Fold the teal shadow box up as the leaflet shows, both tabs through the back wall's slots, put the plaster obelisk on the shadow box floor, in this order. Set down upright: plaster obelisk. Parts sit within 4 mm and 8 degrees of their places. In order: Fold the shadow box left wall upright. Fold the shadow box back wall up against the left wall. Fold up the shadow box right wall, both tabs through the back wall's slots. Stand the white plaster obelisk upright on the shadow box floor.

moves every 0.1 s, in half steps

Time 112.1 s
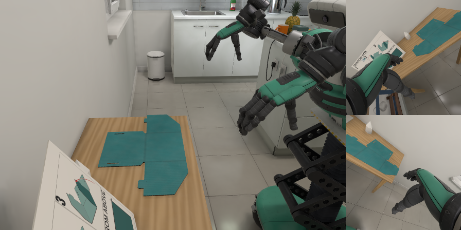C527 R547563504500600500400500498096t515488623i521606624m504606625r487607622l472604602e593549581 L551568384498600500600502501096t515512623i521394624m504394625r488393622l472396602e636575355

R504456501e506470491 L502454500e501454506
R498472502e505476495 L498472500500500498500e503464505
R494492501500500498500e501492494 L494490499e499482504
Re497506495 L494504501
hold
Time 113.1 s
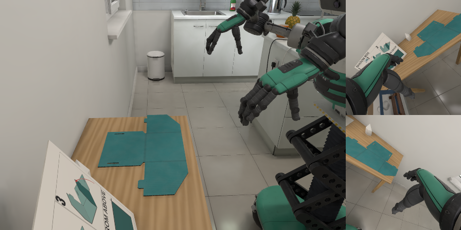C527 R546559505500600500400500498096t515488623i521606624m504606625r487607622l472604602e594545580 L551563384499600500600501501096t515512623i521394624m504394625r488393622l472396602e636568356

B509501501
B514502502
B519502503
B524504503
B528504503
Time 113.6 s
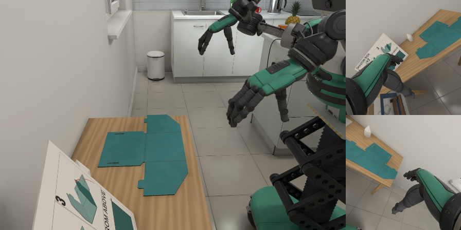C527 R537559502500600500400500497096t515488623i521606624m504606625r487607622l472604602e585545578 L543563381499600500600501502096t515512623i521394624m504394625r488393622l472396602e629568355

B532505503
B536505504
B539506504
B541506505
B543506505
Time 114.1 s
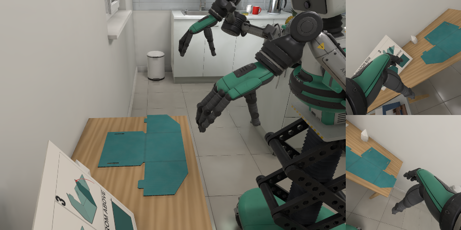C527 R518559497500600500400500496096t515488623i521606624m504606625r487607622l472604602e566545574 L526564376499600500600501503096t515512623i521394624m504394625r488393622l472396602e613568351

B545506505
B545506505
B544506505
B543506505
B542506504
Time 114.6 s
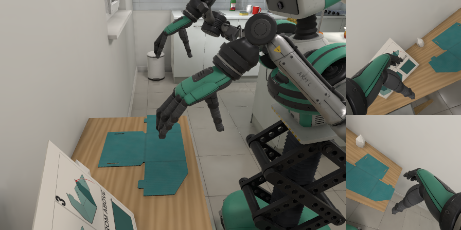C527 R496559491501600500400501494096t515488623i521606624m504606625r487607622l472604602e542545568 L505564370499600500600501505096t515512623i521394624m504394625r488393622l472396602e593568347

B540506504
B537505504
B534505504
B531504504
B526504503
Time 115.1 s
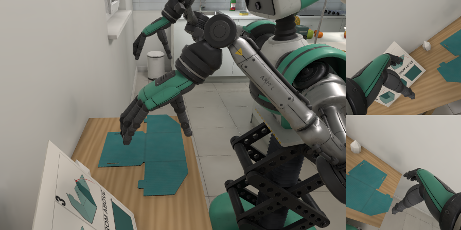C527 R478559486501600500400501493096t515488623i521606624m504606625r487607622l472604602e523545564 L489564365499600500600501506096t515512623i521394624m504394625r488393622l472396602e577568343

B521503503
B516502502
B512501501
B506501500
hold
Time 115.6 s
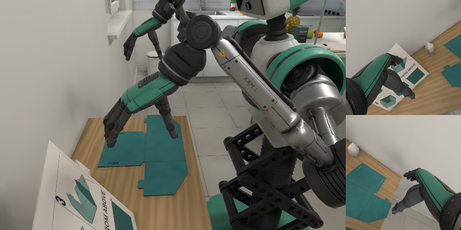C527 R472559484501600500400501492096t515488623i521606624m504606625r487607622l472604602e515545562 L483564363499600500600501507096t515512623i521394624m504394625r488393622l472396602e570568341

hold
hold
hold
hold
E499503
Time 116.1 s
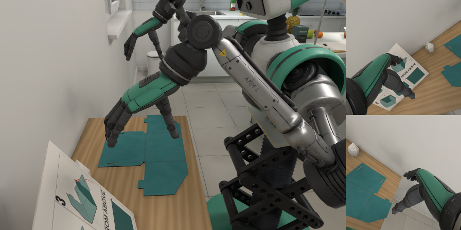C527 R472559484501600500400501492096t515488623i521606624m504606625r487607622l472604602e515545562 L484564363499600500600501507096t515512623i521394624m504394625r488393622l472396602e570568341

E493521
E483550
E474578
E469591
E473580
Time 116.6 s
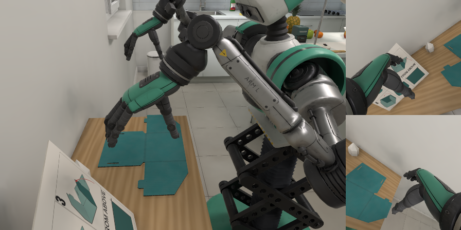C527 R472559484500600500400501492096t515488623i521606624m504606625r487607622l472604602e515545562 L484564363499600500600501507096t515512623i521394624m504394625r488393622l472396602e570568341

E482553
hold
hold
hold
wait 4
L500500504500502500500
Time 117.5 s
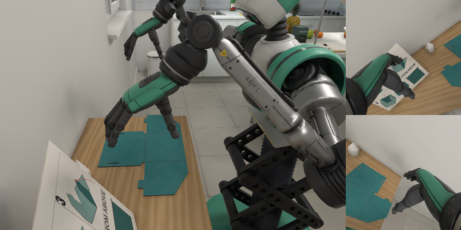C527 R472559484500600500400501492096t515488623i521606624m504606625r487607622l472604602e515545562 L484564363499600500600501507096t515512623i521394624m504394625r488393622l472396602e570568341

L497504514498508500500e498496500
L492508525496518500500e502492498
L489510537494526502500e500486498
L488516547494532502500e500484498
L488524553494536502500e500482498
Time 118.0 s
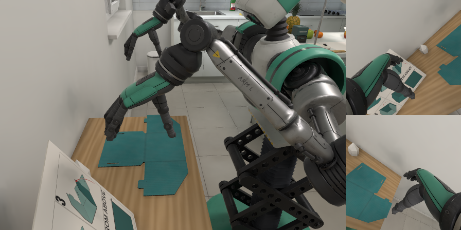C527 R472559484501600500400501492096t515488623i521606624m504606625r487607622l472604602e515545562 L482566370499600496600501490096t515512623i521394624m504394625r488393622l472396602e570566341

L489528559494540500500e500480498
L493534564496544500500e502478498
L499538564498546502500e510478497
L503542562500544502500e514478495
L505546559504542502500e512480497
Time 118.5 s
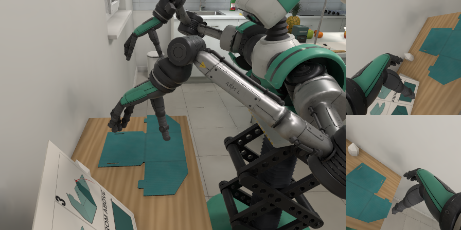C527 R472559484500600500400500492096t515488623i521606624m504606625r487607622l472604602e515545562 L481575386497600493589500455096t515512623i521394624m504394625r488393622l472396602e571561340

L510546555506540502500e514482497
L512546549508536503500e518484495
L515542543510530505500e520486496
L515540537512526505500e516490497
L513534533514520503500e518492495
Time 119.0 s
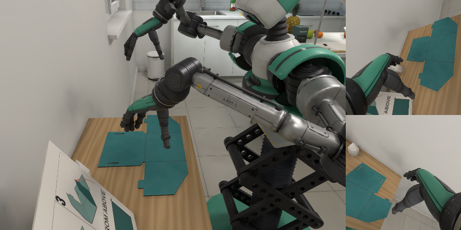C527 R472559484501600500400501492096t515488623i521606624m504606625r487607622l472604602e515545562 L484586398493600501572505431096t515512623i521394624m504394625r488393622l472396602e574558339

L512528527512516503500e514494497
L510522521512512503500
L509518515510510503500
L507512511506506502500
L504506506504502502500
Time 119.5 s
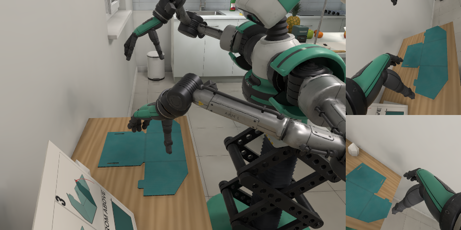C527 R472559484500600500400501492096t515488623i521606624m504606625r487607622l472604602e515545562 L486591403491599510564513424096t515512623i521394624m504394625r488393622l472396602e577557339

hold
hold
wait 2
R502500496498500498500
R507504491494500496500
R512508479489500493500e502496502
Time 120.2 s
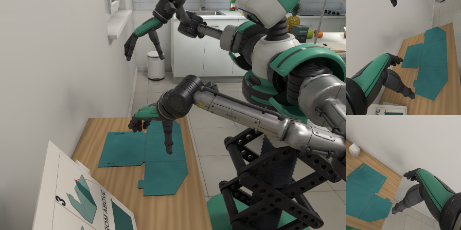C527 R473559483502600499400502492096t515488623i521606624m504606625r487607622l472604602e515545561 L486592404491599511564514425096t515512623i521394624m504394625r488393622l472396602e578557339

R521514470483500489500e504494504
R527516460475502482500e504494504
R536518453470504476500e504496504
R543516445464508469500e505492506
R551514440459512463500e506490504
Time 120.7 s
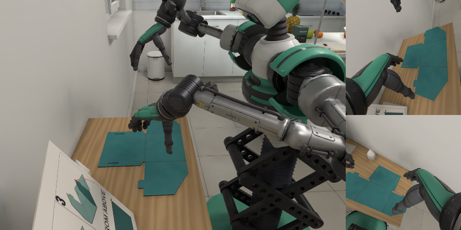C527 R481563472518596477402517493096t515488623i521606624m504606625r487607622l472604602e516544562 L486592404491599511564514425096t515512623i521394624m504394625r488393622l472396602e578557339

R559512435456516454500e505494506
R564506433452522446500e507490507
R568494431451528436500e508486505
R570486431450534426500e507490507
R564472433451542416500e507492509
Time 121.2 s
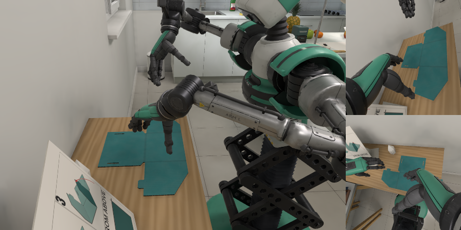C527 R498562453548561437420559497096t515488623i521606624m504606625r487607622l472604602e517541564 L486592404491599511564514425096t515512623i521394624m504394625r488393622l472396602e578557339

R551462438451550406500e509488509
R535450443454556396500e511486511
R516444451457562386500e511486511 Le502494500
R493444461462566377500e511488511 Le500500500
R466452471464570369500e513492511
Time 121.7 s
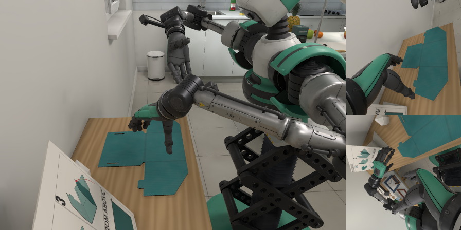C527 R504548438528490405495599488096t515488623i521606624m504606625r487607622l472604602e520538566 L486592404491599511564514425096t515512623i521394624m504394625r488393622l472396602e578557339

R439456485464572369500e513494511
R424458502457568390500e515506519
R420458522450564426500e516526529
R417458533451564442500e512530525
R417476529454560422500
